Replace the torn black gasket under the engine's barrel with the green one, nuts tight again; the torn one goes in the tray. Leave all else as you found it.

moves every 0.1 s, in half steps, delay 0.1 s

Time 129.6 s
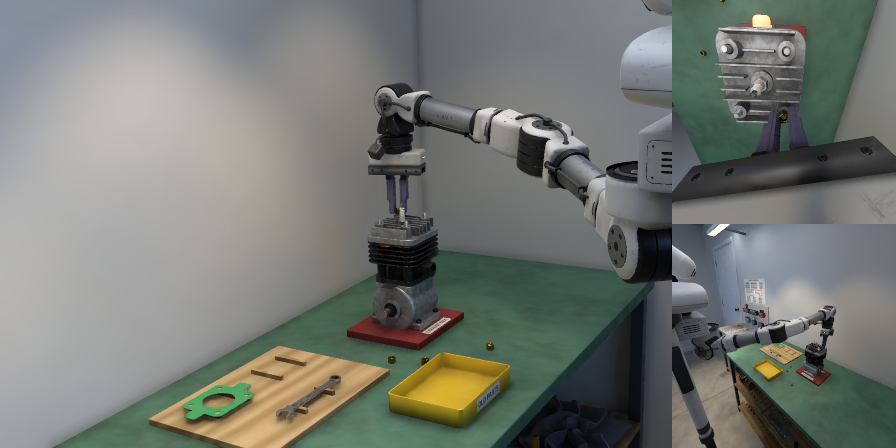C514 R526610702500600500400500510012e588568638

R500500500500428498508
R500500500500472500500
hold
hold
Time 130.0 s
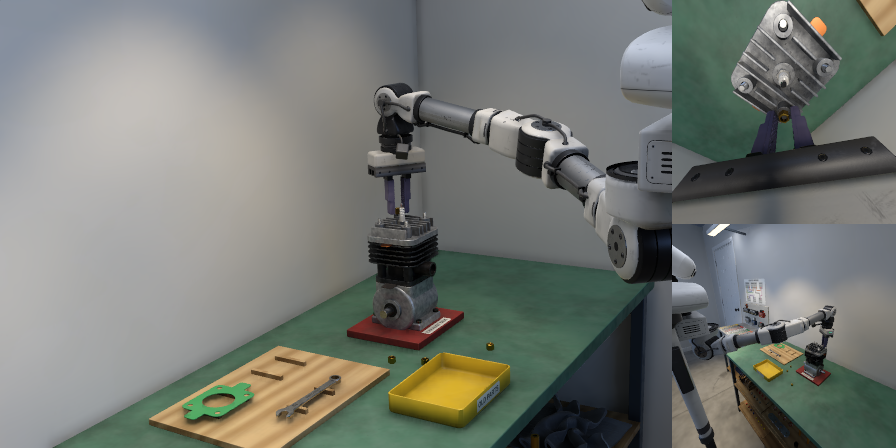C514 R526610702500600500406500467022e587568638

hold
hold
hold
R500500500500548500500
R500500500500598500500
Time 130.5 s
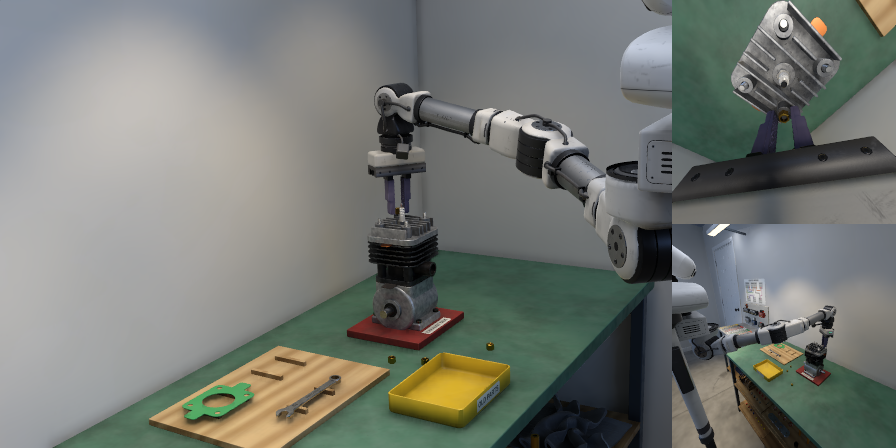C514 R526610702500600500404500471020e587568637

R500500500500618500500
R500500500500620500500
R500500500500620500500
R500500500500620500500
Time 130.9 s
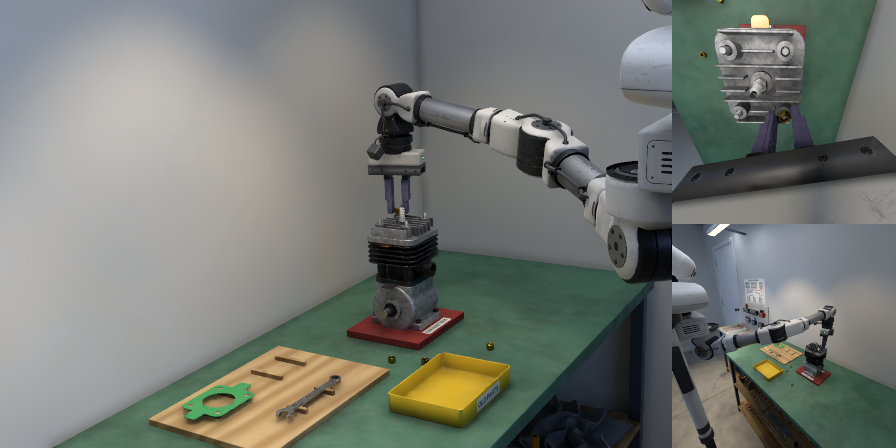C514 R526610702501600500415501553020e587568637

R500498500500620502500
R500498500500620502500
R500500500500618500500
R500500500500618500500
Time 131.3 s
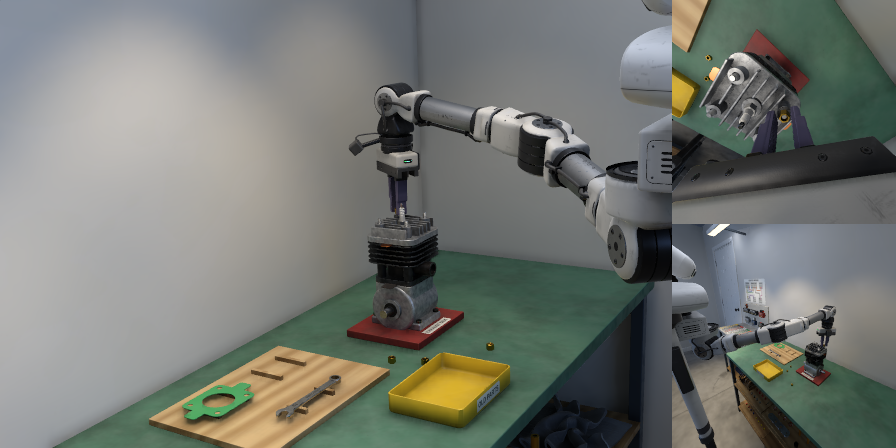C514 R526610702500600500486500599020e587567637

R500500500500620500500
R502500500500620502500
R500500500498620502500
R500500500498620500500
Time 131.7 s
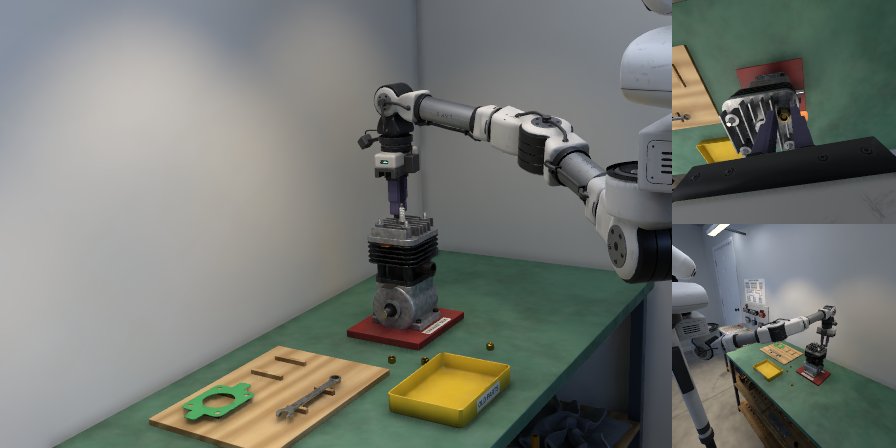C514 R527610702500600501566499575020e588566637

R498500500498620500500
R500502500500618500500
R502500500500618500500
R500500500500620500500
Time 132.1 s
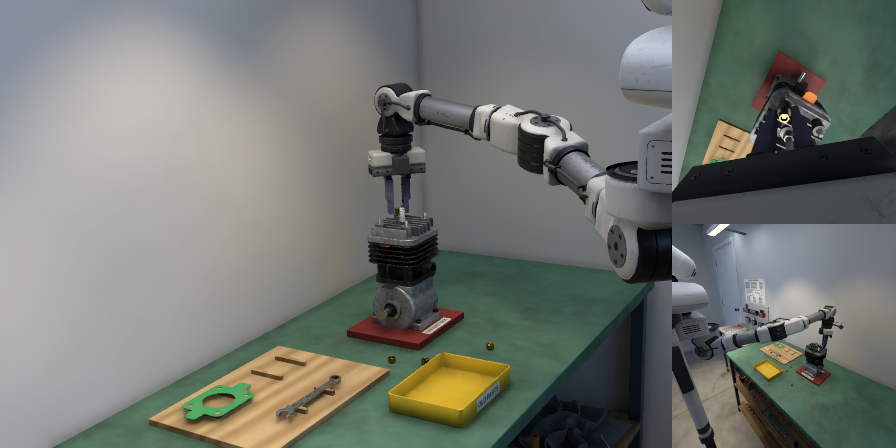C514 R526610702500600500600500497020e588566637

R500500500500620500500
R500500500500620500500
R500498500500620500500
R500500500498620500500
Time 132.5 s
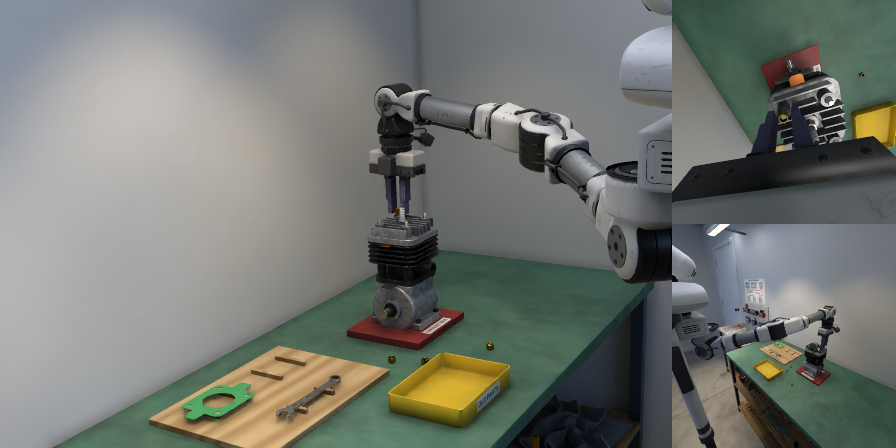C514 R527610702501600501562500421020e587565637

R500500500498620502500
R500500500500612500480
R500500500500570500500
R500502500500526500500
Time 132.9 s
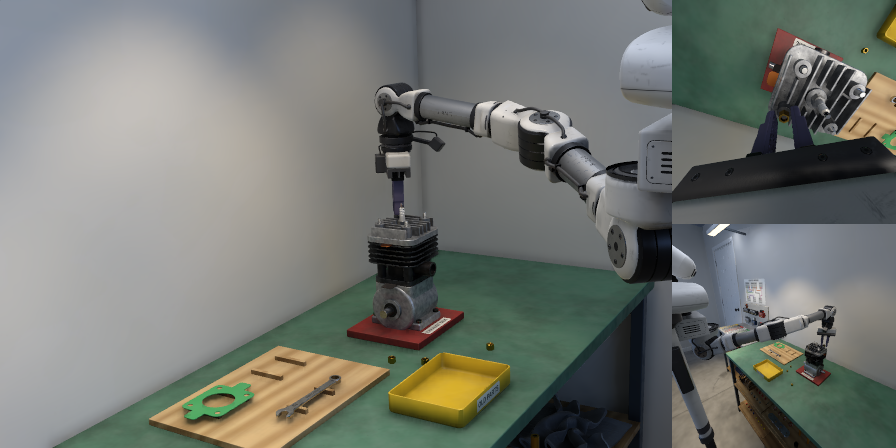C514 R526610702501600500485500401020e587564636

hold
R500500500
hold
R500500500500492500500
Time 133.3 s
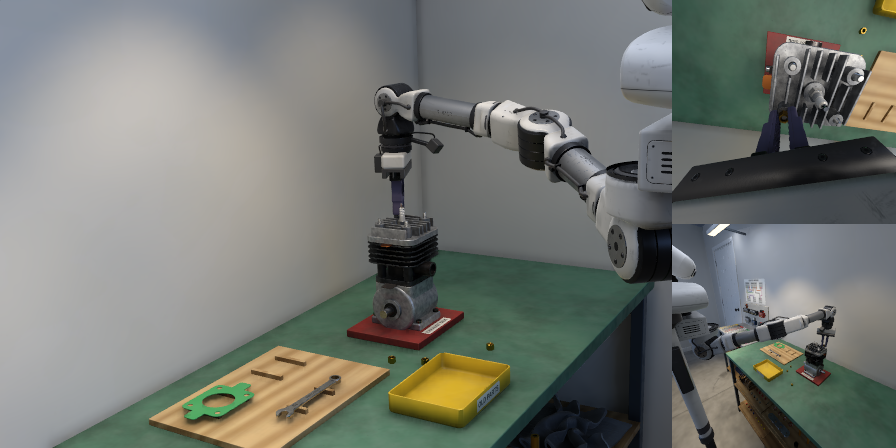C514 R526610702501600500481500402012e587564636

R500500500500452500500
R500500500500408500500
R500500500500386500500
R500498500500380500500
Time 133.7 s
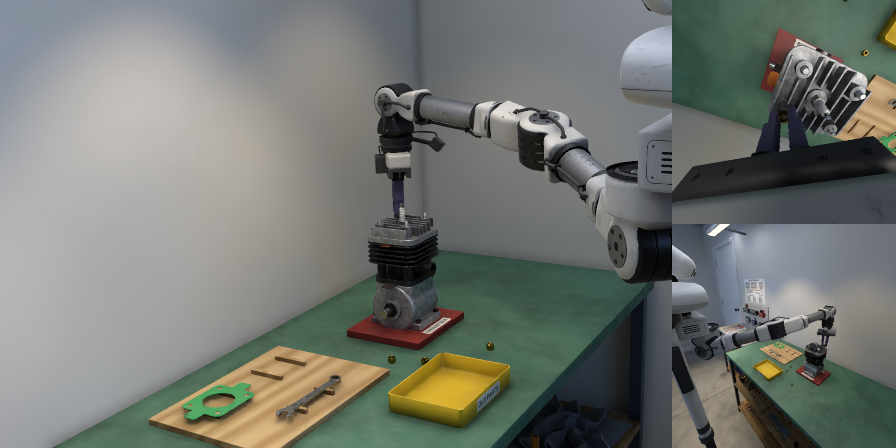C514 R526610702500600500525500403012e587565637

R500498498502380500500
R500498498502380500500
R500498498500380500500
R500498498500380500500
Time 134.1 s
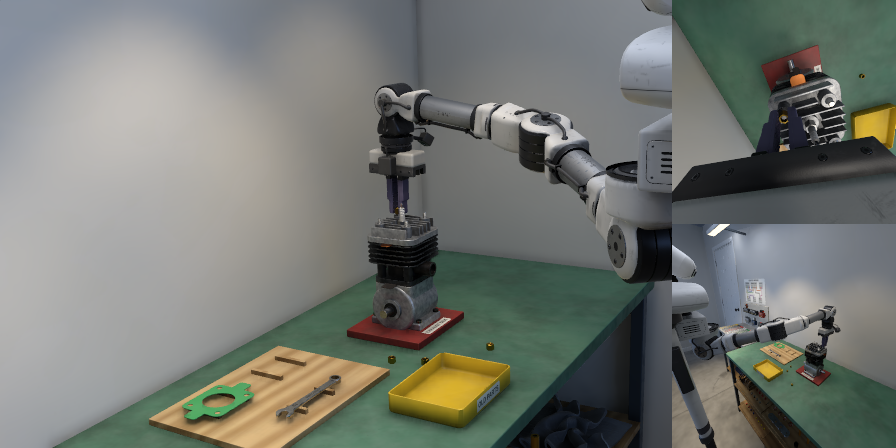C514 R526610702500600500590500457012e587566637

R500498498500380500500
R500498498500380500500
R500498498502382500500
R502498498502382500500
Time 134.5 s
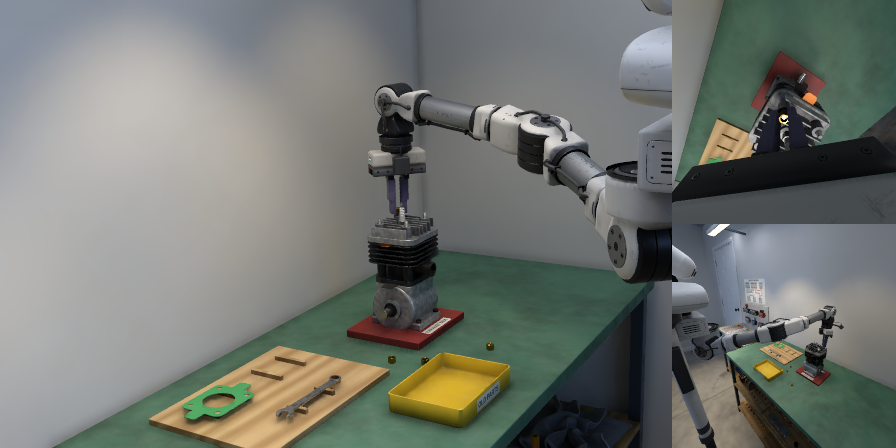C514 R526610702500600500591500541012e587566637

R502498498500380498500
R502498498500380498500
R502498498500380500500
R502498500500380500500
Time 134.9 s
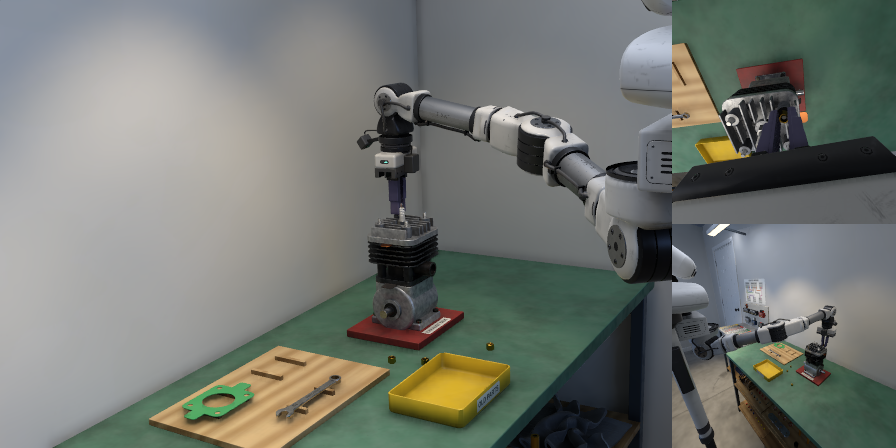C514 R526610702500600500527500596012e587567637

R502498500502380500500
R502498500502380500500
R502498500502380498500
R502498500502382498500
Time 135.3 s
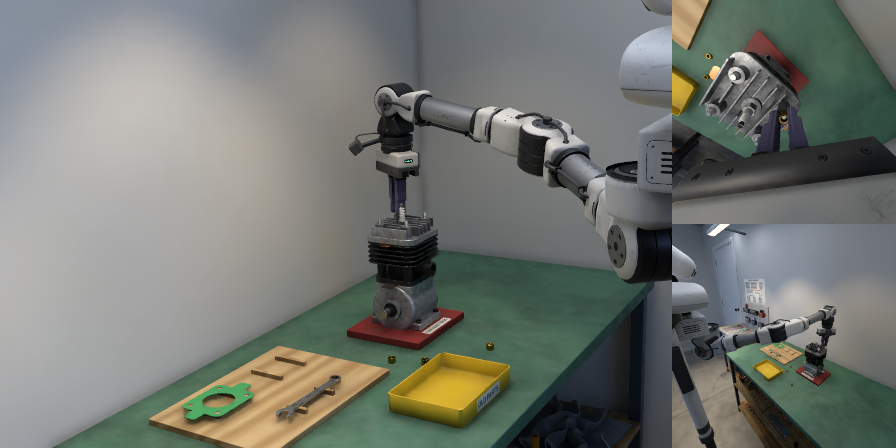C514 R526610702500600500443500582012e587568637

R502498500500382500500
R502498500500380500500
R502498500502380500500
R500498500502388500510
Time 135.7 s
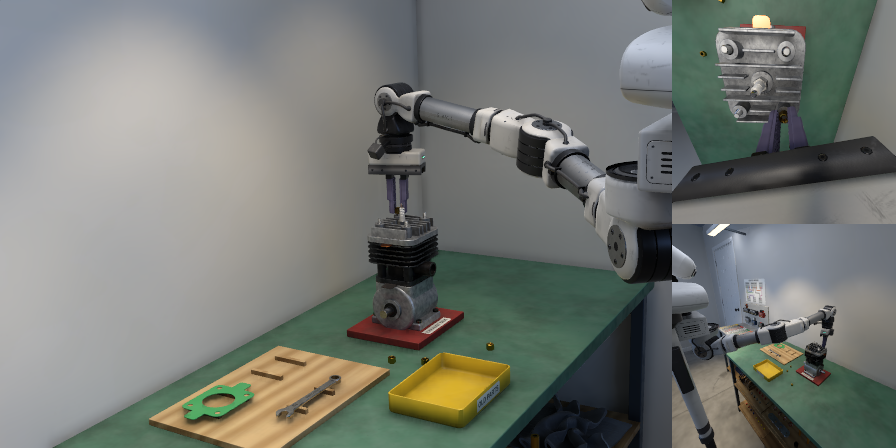C514 R526610702500600500400500510012e587568638

R500498500502430500508
R500498500500474500500
hold
R500500500
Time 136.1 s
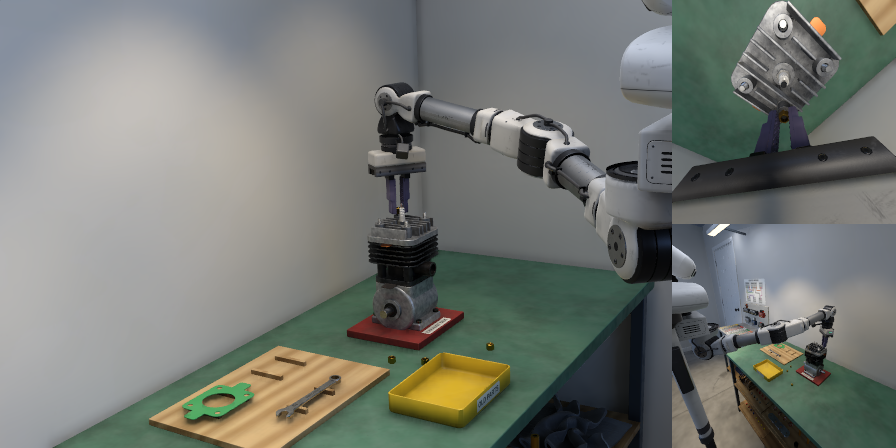C514 R527609702500600500405500468021e587568638

hold
hold
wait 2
R500500500500548500500
R500500500500596500500
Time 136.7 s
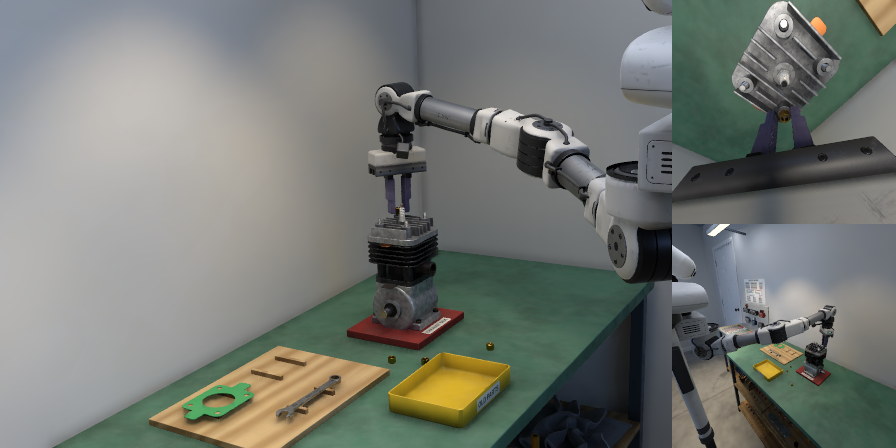C514 R527609702500600500404500471020e587568638

R500500500500618500500
R500500500500618500500
R500500500500620500500
R500500500500620500500
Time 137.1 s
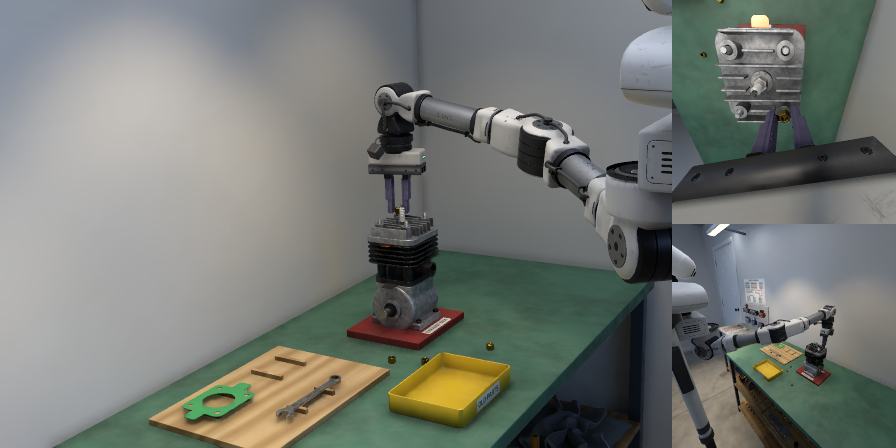C514 R527610702501600500415500552020e587568637

R500500500500620502500
R498500500500618502500
R500498500498620500500
R500498500498620500500
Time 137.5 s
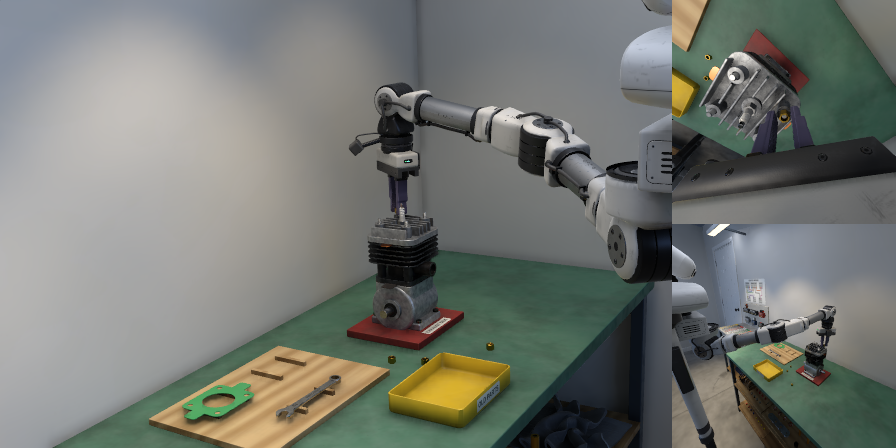C514 R526610702501600500485500599020e587567637

R500500500500620500500
R500500500500620500500
R500500500500620500500
R500500500500618500500
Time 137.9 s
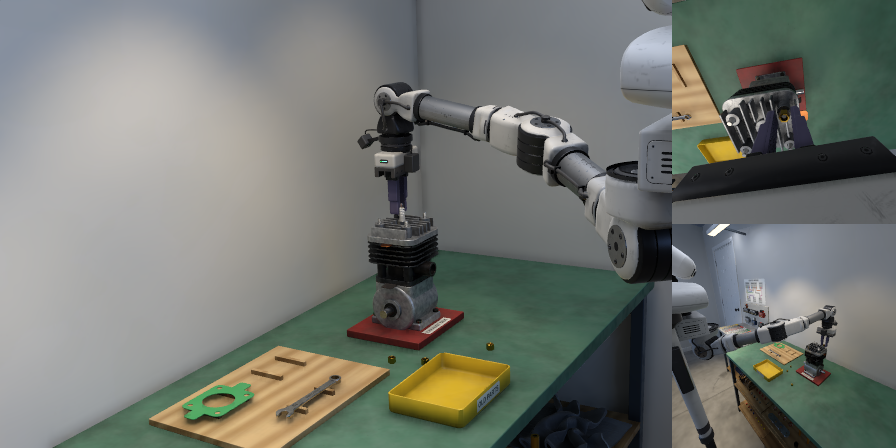C514 R526609702501600500567500574020e587566637

R500502500500618500500
R500500500500620500500
R500500500500620500500
R500500500500620502500
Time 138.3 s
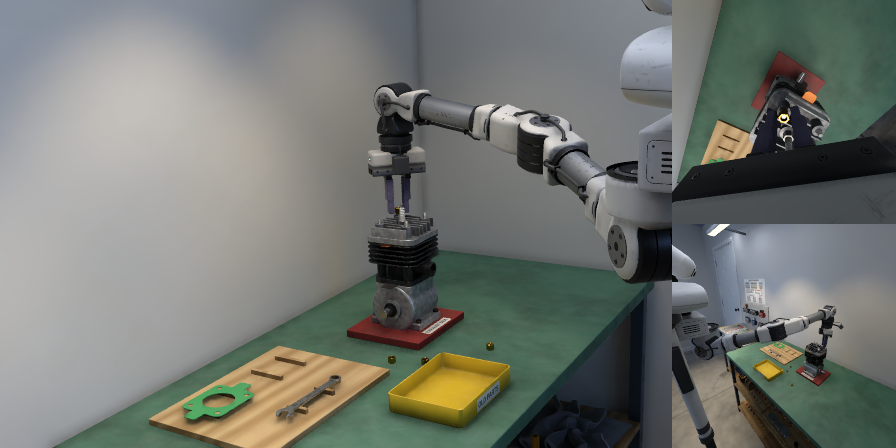C514 R526609702501600500600499497020e587566637

R500500500500620502500
R502500500500620500500
R500500500498618500500
R498500500498618500500
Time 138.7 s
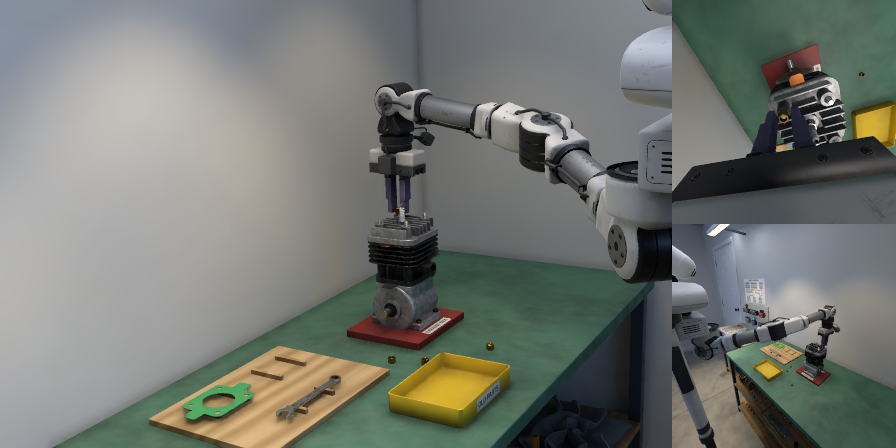C514 R527610702501600500562500421020e587565637

R500500500500620500500
R500500500500612500480
R502500500500572500500
hold
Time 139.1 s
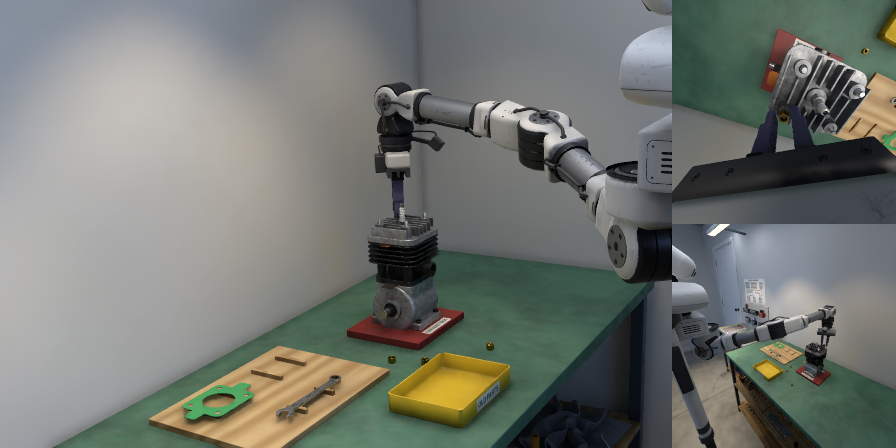C514 R526609702501600500486500401020e587564636

R500500500500504500500
hold
hold
R500500500500492500500
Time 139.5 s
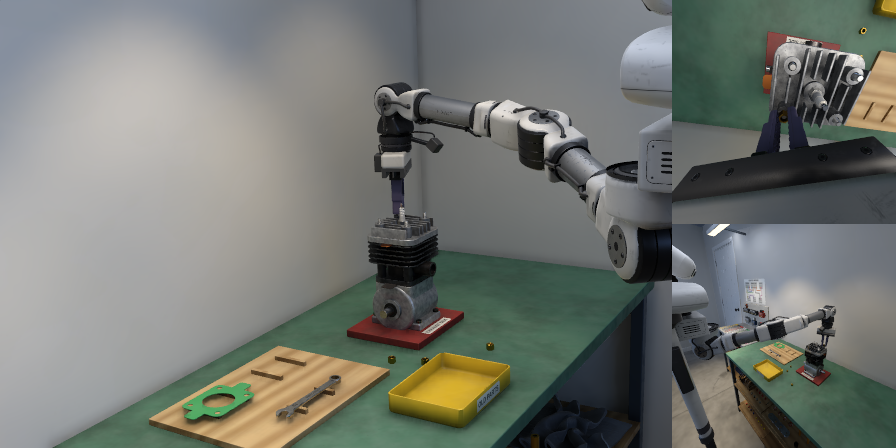C514 R526609702501600500481501402012e587564636

R500500500500452500500
R500500500500408500500
R500498500500386500500
R500498500500382500500
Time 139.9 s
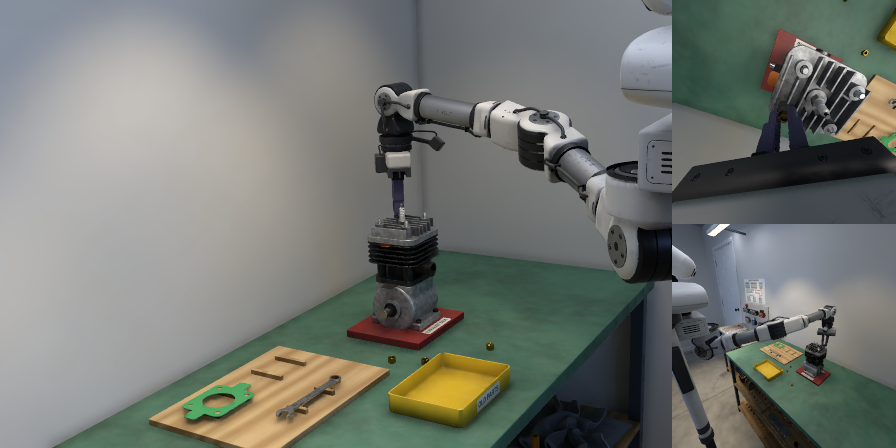C514 R526609702501600500525500403012e587565637

R500498498500380500500
R500498498500380500500
R500498498502382500500
R500498498502382500500
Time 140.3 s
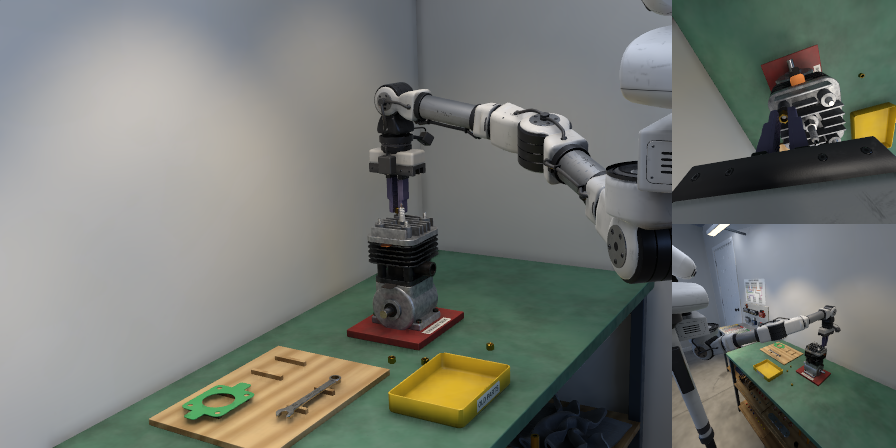C514 R526609702500600500590500456012e587565637

R500498498500380500500
R500498498500380498500
R500498498502382498500
R500496498500382500500
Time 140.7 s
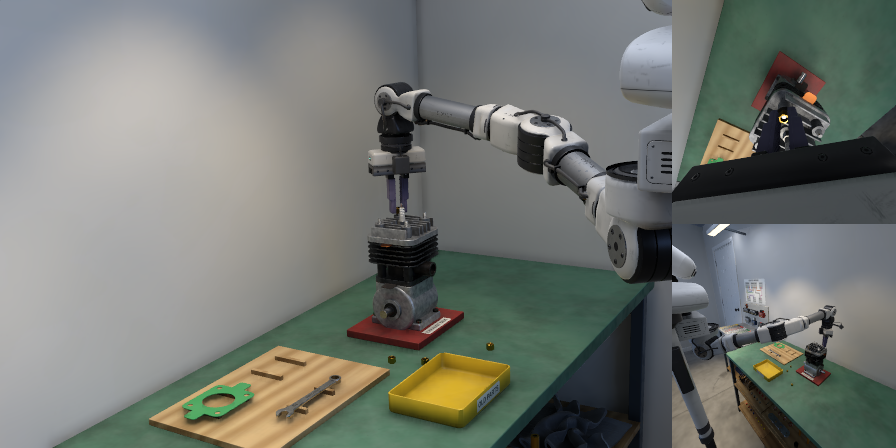C514 R526609702501600500592499540012e587566637

R502496498500380500500
R502496498500380500500
R502496498500382500500
R502496498502382500500
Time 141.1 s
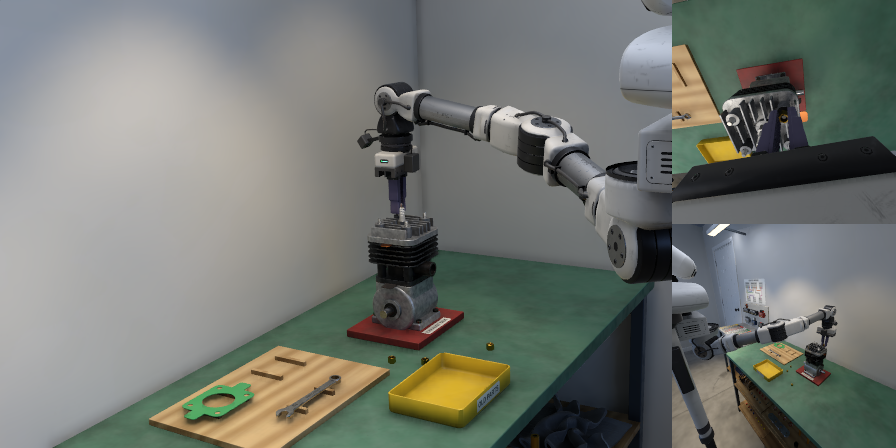C514 R526609702500600500528500596012e587567637

R502496500502380500500
R502496500500380498500
R502496500502382498500
R500496500502382500500
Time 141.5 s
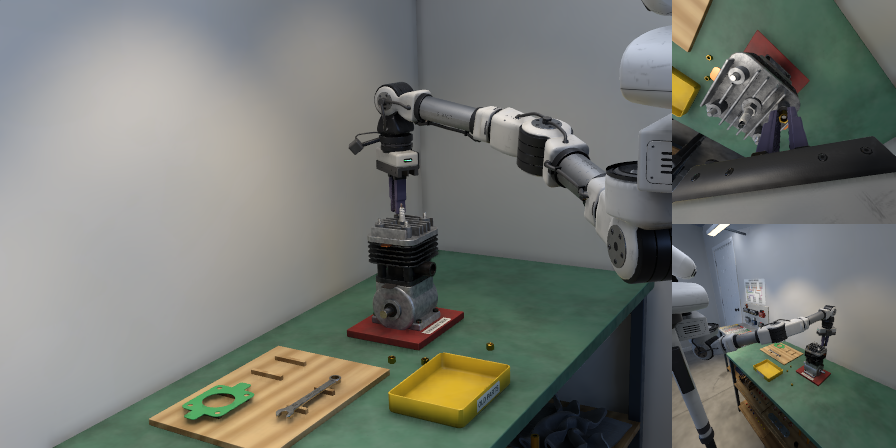C514 R526609702501600500445500583012e587567637

R502496500500382500500
R500494500500380500500
R500494500502380500500
R500494500502390500500
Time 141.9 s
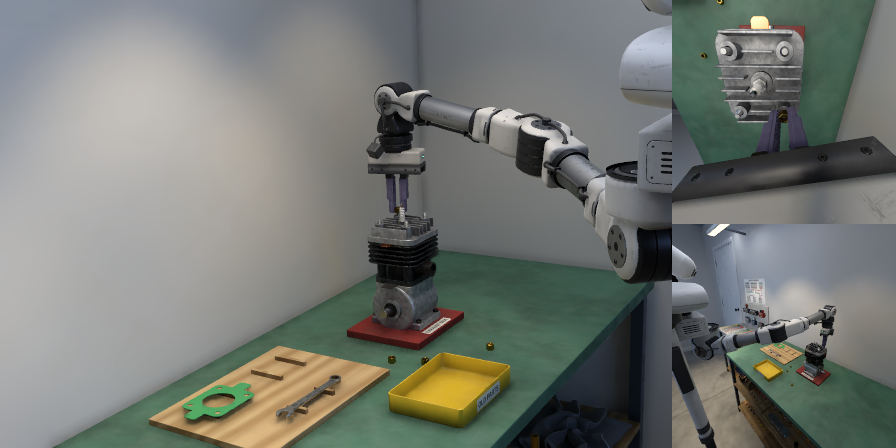C514 R526609702501600500401501512012e587568637

R500494500500430500500
R500500500500472500500
hold
hold
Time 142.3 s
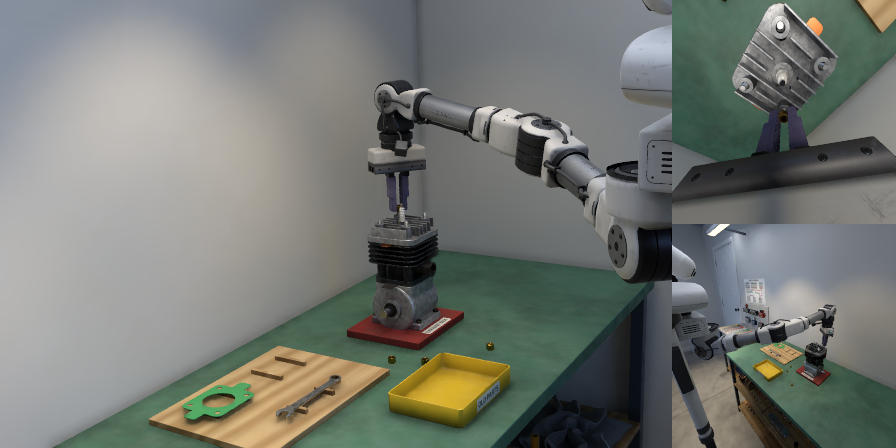C514 R526609702500600500405501470012e587568637

R502468500500522500500
R510440501500546500500
R547444510500566500500
R590474519498576500500
